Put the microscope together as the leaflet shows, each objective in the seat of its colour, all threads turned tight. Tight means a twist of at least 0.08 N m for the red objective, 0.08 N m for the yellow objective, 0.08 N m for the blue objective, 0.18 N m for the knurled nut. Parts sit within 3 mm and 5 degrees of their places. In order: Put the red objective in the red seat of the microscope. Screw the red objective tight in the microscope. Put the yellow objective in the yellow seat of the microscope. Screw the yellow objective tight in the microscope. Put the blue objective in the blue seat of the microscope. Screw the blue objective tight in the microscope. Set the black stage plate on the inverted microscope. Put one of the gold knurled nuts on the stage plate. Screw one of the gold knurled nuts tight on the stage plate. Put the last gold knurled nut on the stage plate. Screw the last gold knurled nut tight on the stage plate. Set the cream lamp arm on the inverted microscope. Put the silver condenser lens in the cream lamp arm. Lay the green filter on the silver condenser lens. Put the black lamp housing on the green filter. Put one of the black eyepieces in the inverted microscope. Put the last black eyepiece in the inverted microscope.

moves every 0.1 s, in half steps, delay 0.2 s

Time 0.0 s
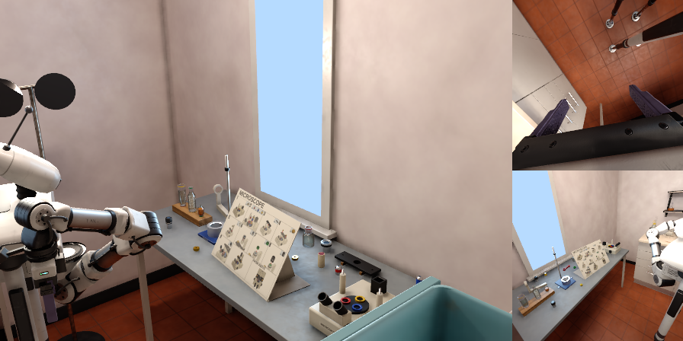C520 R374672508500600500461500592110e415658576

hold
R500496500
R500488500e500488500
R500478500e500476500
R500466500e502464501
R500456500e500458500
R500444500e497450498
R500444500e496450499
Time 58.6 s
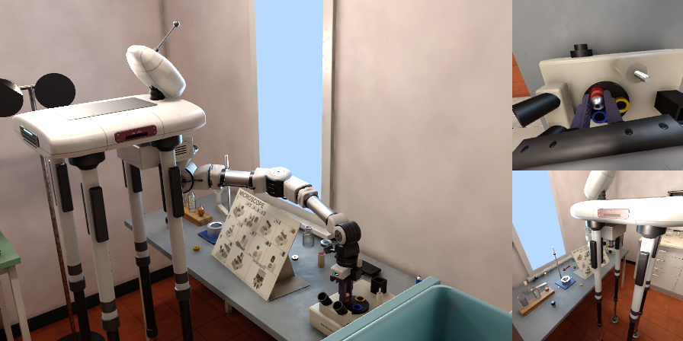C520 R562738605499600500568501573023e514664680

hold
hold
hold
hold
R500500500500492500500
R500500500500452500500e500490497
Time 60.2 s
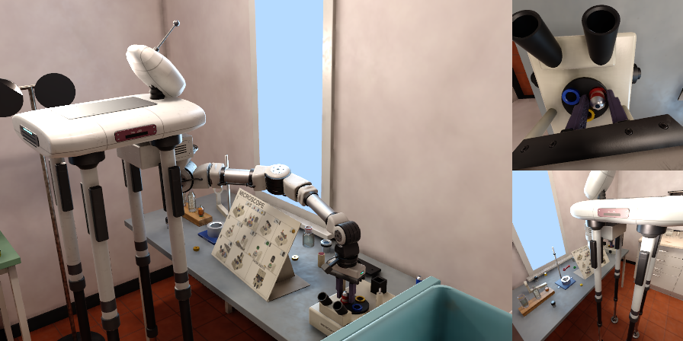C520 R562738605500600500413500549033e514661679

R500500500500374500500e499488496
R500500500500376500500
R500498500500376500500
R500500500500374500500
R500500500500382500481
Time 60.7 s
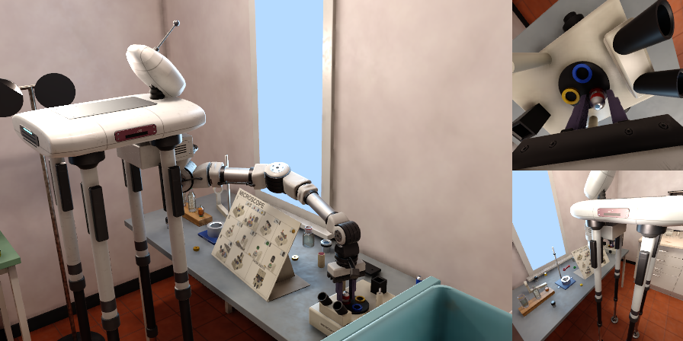C520 R562738604500600500416500446033e514659678

R501500501500422500500
R501500501
hold
R500500500500500500500
hold
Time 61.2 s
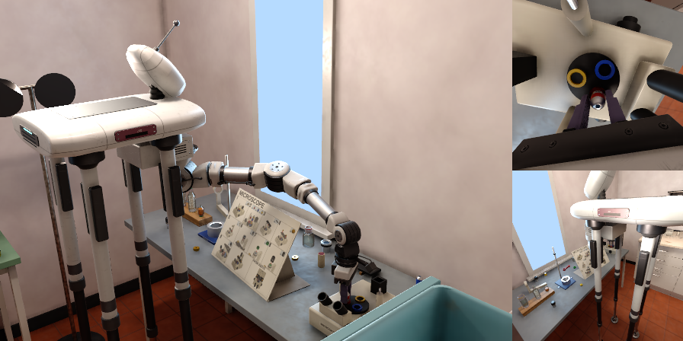C520 R562738604499600500458500409023e513658678

R500500500500508500500
R500500500500544500500
R500500500500584500500
R500500500500610500500
R500500500500616500500
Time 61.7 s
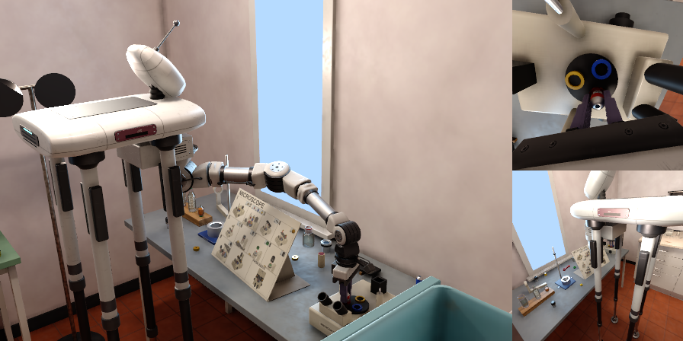C520 R562738604500600500434500425023e514659678

R500500500500616500500
R500500500500614500500
R500500500500614500500
R500500500500616500500
R500500500500616500500
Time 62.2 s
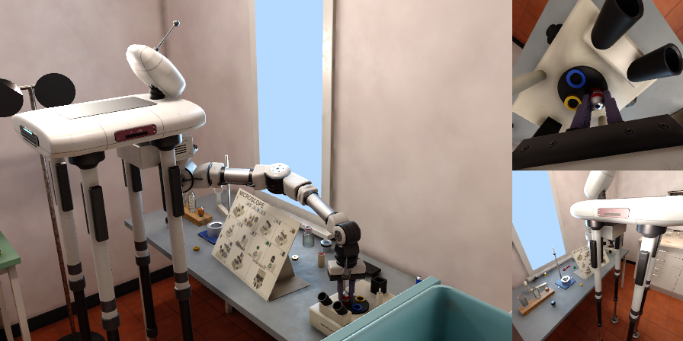C520 R562738604499600500401499514023e514661679

R500500500500616500500
R500500500500616500500
R500500500500616500500
R500500500501616499500
R497500497500618500500
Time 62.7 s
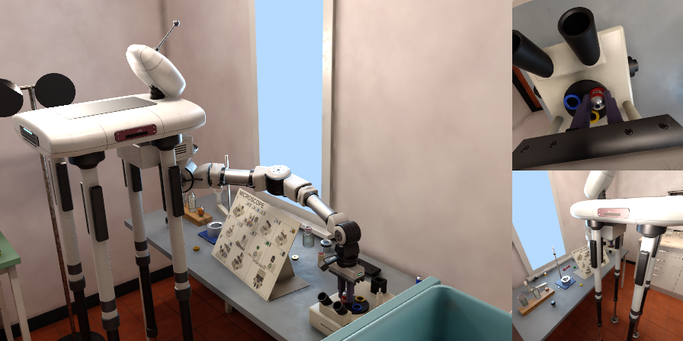C520 R562738605499600500466500594023e514663679

R499500499500618500500
R500500500500610500500
R500500500500572500500
R500500500500532500500
hold
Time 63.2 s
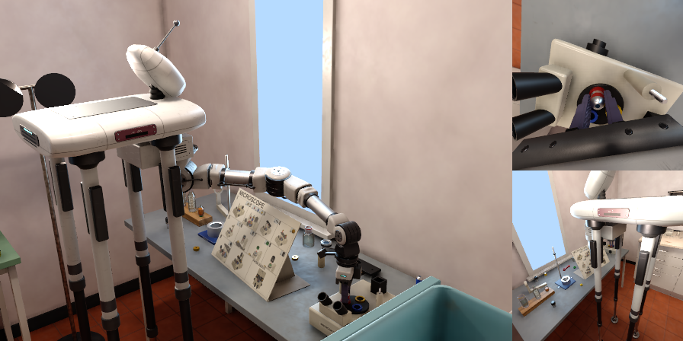C520 R562738605499600500543501590023e514664680

hold
R500500500500502500510
hold
hold
hold
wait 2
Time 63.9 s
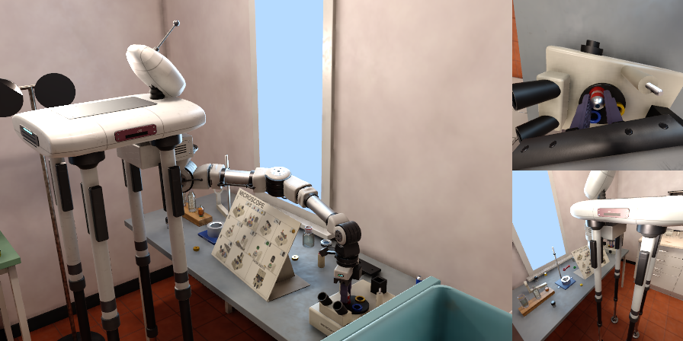C520 R562738604499600500546500589033e514664679

hold
R500494500
R500486500
R500466500
R500448503499500499517
R503428511500498497500
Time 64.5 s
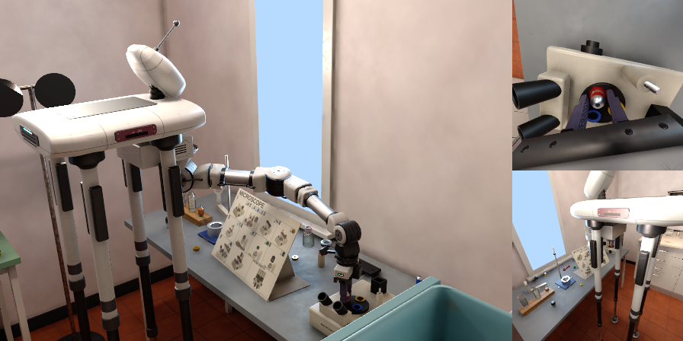C520 R562736604499600500546500589033e514662680

R505418527
R509418551501498499500
R514430575501498499500e501448568
R519454602503498497500
R522476618
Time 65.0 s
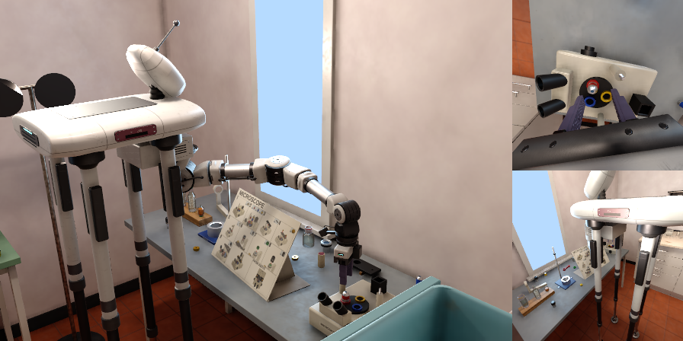C520 R563718611501600500545499589050e515651690

R522498627500498497500
R522518627500498497500
R520540617503498497500
R517556600503498497500
R512564573
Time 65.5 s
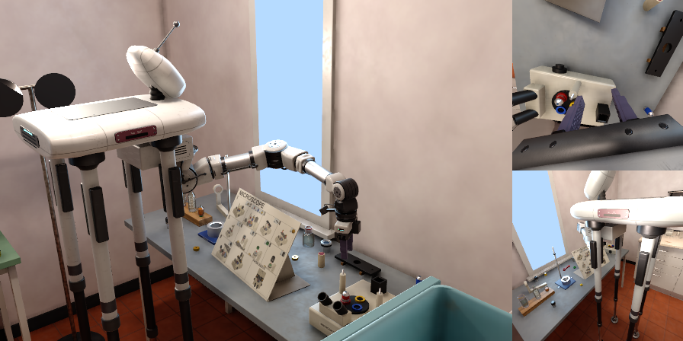C520 R569717644504600501544497590050e513648715

R508562549
R505546524
R503528508501500499500
R500512503
hold
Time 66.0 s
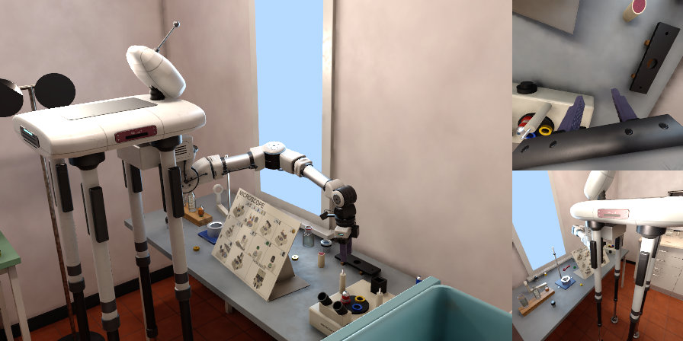C520 R571729655506600502543496590050e511654723

R500500500
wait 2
B499500504
B496498517
B493496535
B489493551
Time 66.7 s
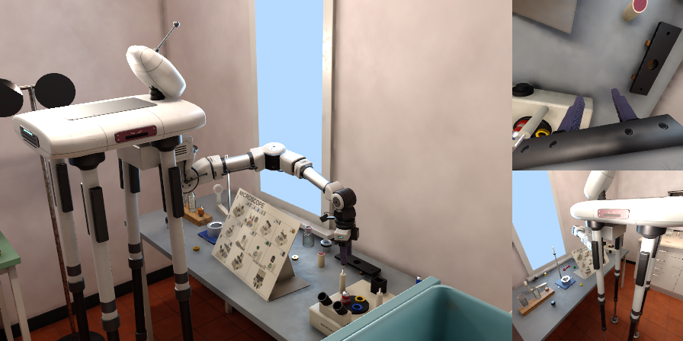C520 R571730656506600502542495590050e510654724

B487492562
B486491567
B487491565
B489492556
B492494542
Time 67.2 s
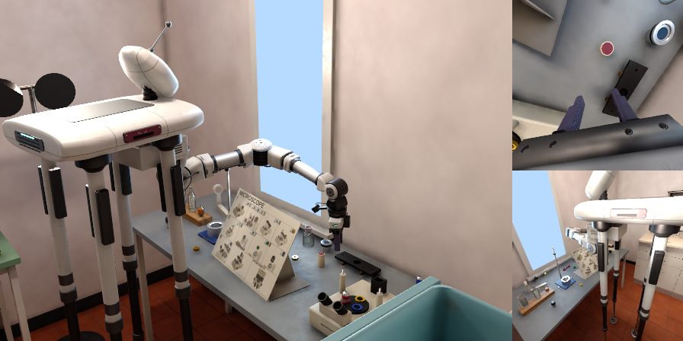C520 R565730690505600504522495597050e492654743

B495497525
hold
hold
hold
hold
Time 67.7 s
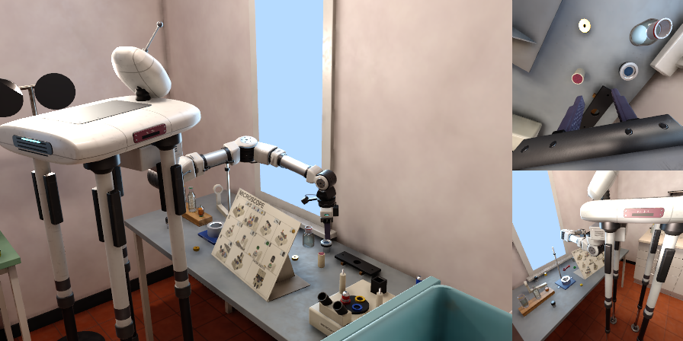C520 R561730703505600504514496599050e484654749

hold
R497488504500498500500
R494474510500496500500
R488450520500494500500
R480430531499490498500
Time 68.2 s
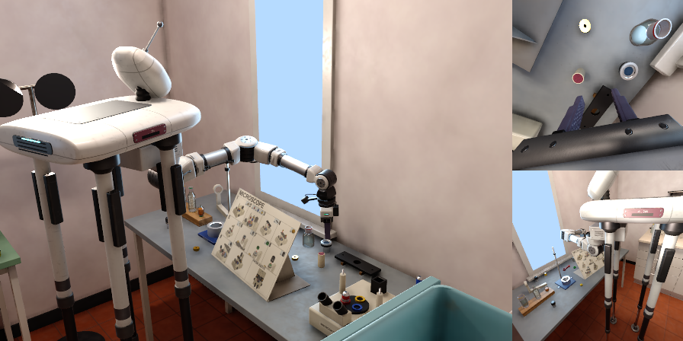C520 R561728704505600504513495599050e484652750

R473410547499486498500
R465404562499484498500
R455410577500482500500
R447424586500482500500
R442440595499482498500
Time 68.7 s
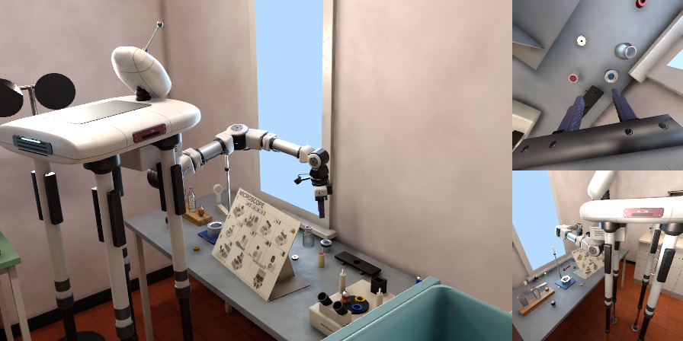C520 R553707716506600504501496600050e473640760

R437454602499484498500
R434468609500482500500
R432476610500482500500
R434484609499482498500e406512553
R433490612501484497500e409522550
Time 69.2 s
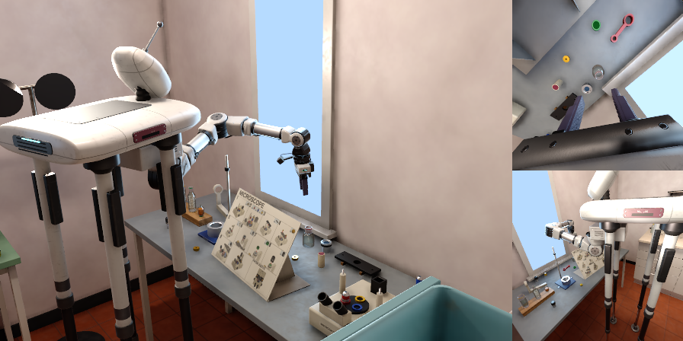C520 R536695745507600505484496599050e451633774

R431500612500484500500
R431506612500482500500
R432516610499482498500
R434526609501482497500
R434534609499482498500
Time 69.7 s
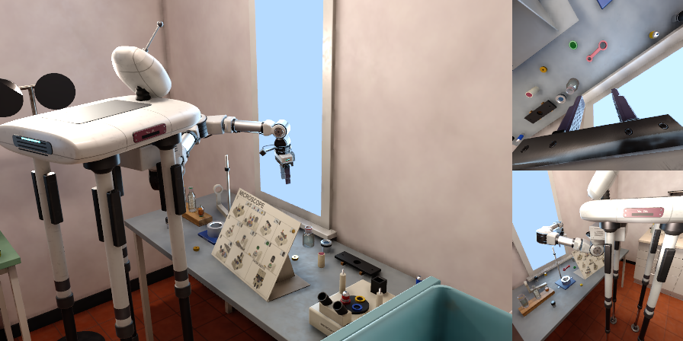C520 R519696772508599506470497595050e428637784

R435540606500482500500
R437546605499484498500
R437550605501484497500
R436554603501482497500
R440558599501482497500
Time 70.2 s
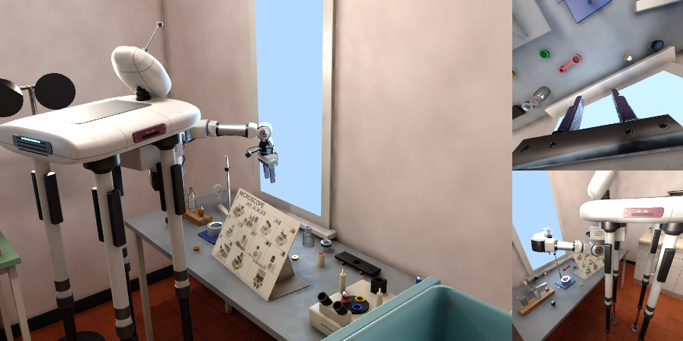C520 R503707799509599506456498590050e409644788

R446568589499482498500
R453580578499484498500
R468594558501484497500
R483602539502486499500
R495596521502488499500
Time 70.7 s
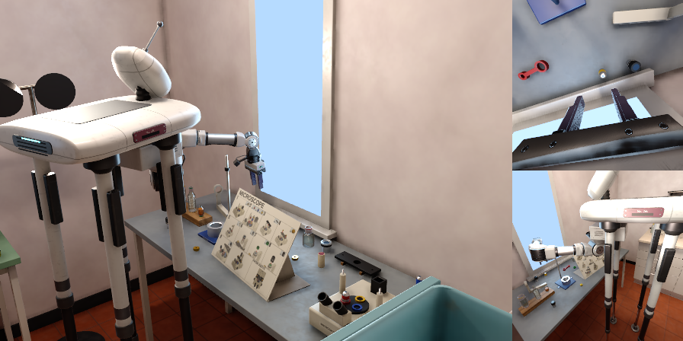C520 R492724818510599507444500583050e400655789

R503580510500492500500
R504554503499494498500
R503530501
hold
R500502500
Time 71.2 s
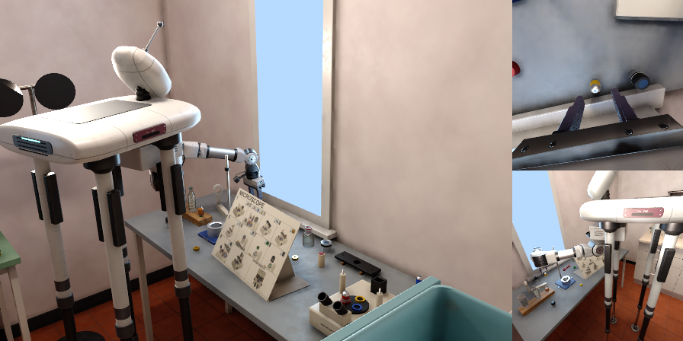C520 R492742821510599507439501579050e402664789

R500500500
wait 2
R502506499
R506512499
R508524498503500501500
R508532498
R508540498
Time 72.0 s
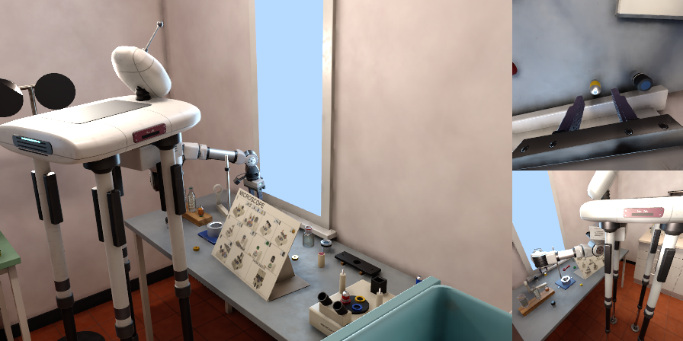C520 R493744820510599507438500579050e403665789

R506544499500500500483
R502540499
R500532500
R500520500
R500512500
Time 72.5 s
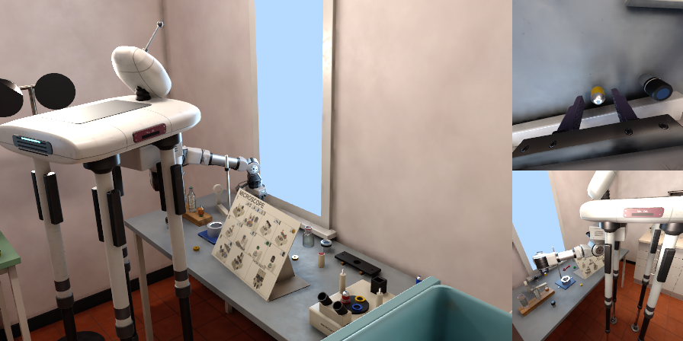C520 R494754820510599509438499579034e406670789

R500506500
hold
hold
hold
R501500502
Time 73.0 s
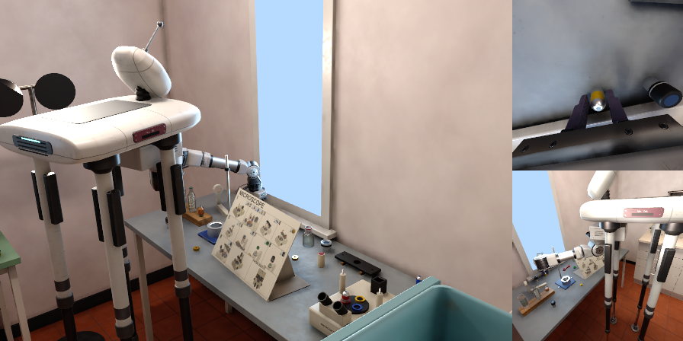C520 R494756820510599508438499579033e406671789

R502500504500500500486
hold
hold
hold
hold
hold
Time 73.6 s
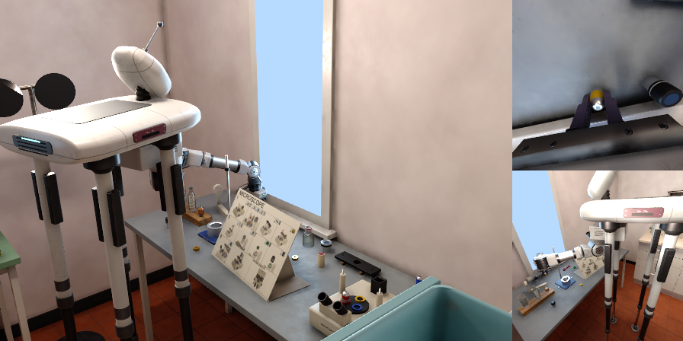C520 R495756820510599508438499579023e406671789

R500500500500500500494
R500494500
R499482498500498500500
R499458498497486499500
R497436495496470497500
R496410489494448497500
R493394479489426497500
R500390462486406496500
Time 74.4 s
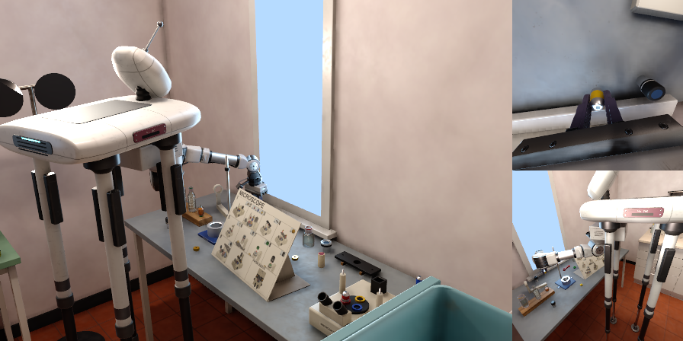C520 R494741819509599508420503560023e404665789

R505398443484394495500
R514410422484390495500
R520420407485388497500
R523426396486386499500
R524430394487386500500
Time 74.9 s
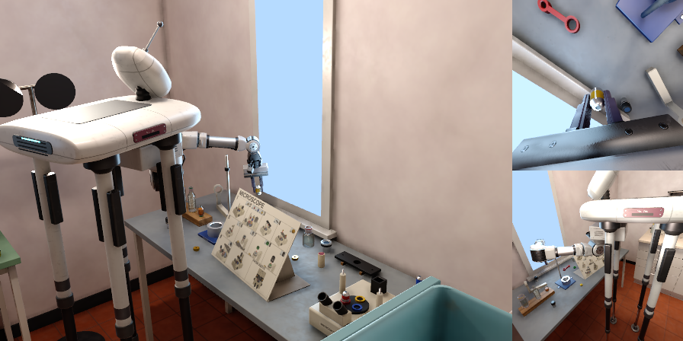C520 R496720804508600504402508483023e402651789

R525432395487390500500
R524436398487394500500
R521446413488408502500
R516456430489426501500
R512472455494452501500
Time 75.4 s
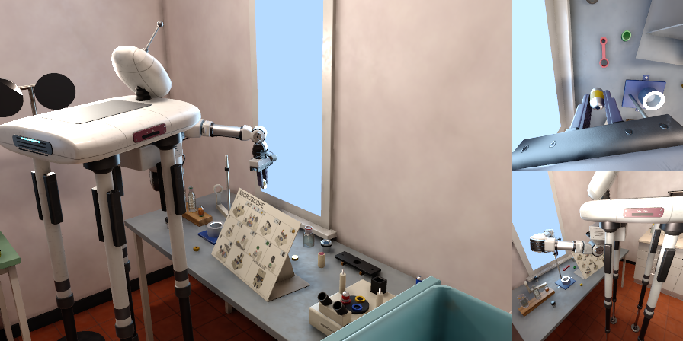C520 R502702777505600499460501408023e408637786

R506484474498472501500
R503494489498488501500
hold
hold
hold
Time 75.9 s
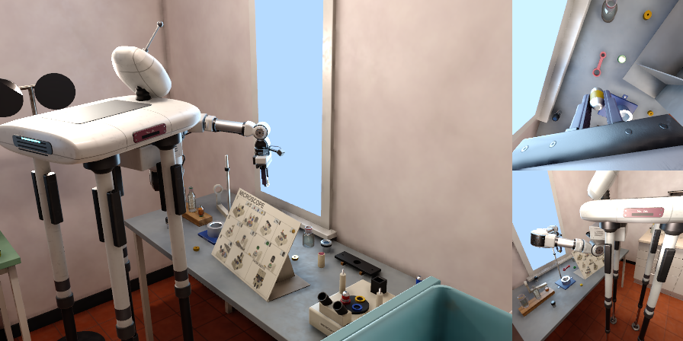C520 R503699772505600498477499403023e410634785

hold
B499498500
B498494500
B497488500
B495483500
B494478500
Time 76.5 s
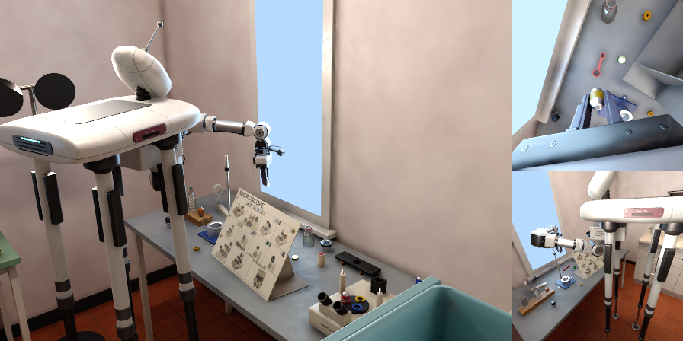C520 R503699771505600497477499403023e412634783

B492474500
B491470501
B489466501
B489462501
B488460500
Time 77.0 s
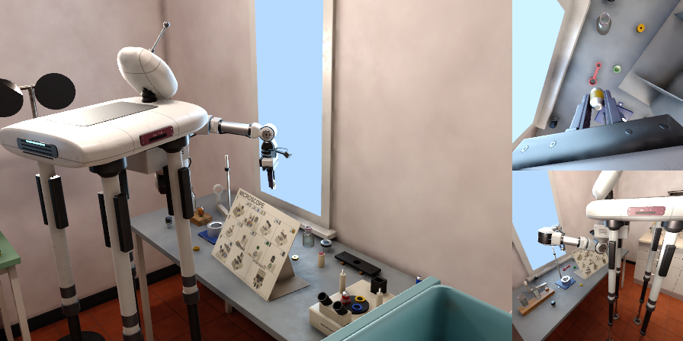C520 R512699761505600498477499403023e420634772

B488457500
B487456500
B486454501
B485453501
B486452501
